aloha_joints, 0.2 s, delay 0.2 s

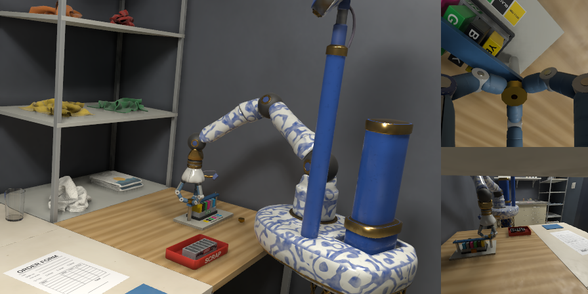R joints 10 58 39 86 -42 52 -81, 573 137 89, -1 1 -100, -55 83 1, 21, tips 0 -18 131, 16 8 132, -16 10 132. Torso joints 524. Base. Camera -920 1199 687, 77 -61 -19, -60 -79 10
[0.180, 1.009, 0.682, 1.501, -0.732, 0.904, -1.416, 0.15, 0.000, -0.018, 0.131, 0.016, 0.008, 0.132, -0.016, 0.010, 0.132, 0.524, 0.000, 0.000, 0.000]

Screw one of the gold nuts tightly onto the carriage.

[0.062, 0.948, 0.490, 1.498, -0.537, 0.833, -0.578, 0.04, 0.000, -0.013, 0.128, 0.007, 0.005, 0.126, -0.008, 0.004, 0.126, 0.525, 0.000, 0.000, 0.000]
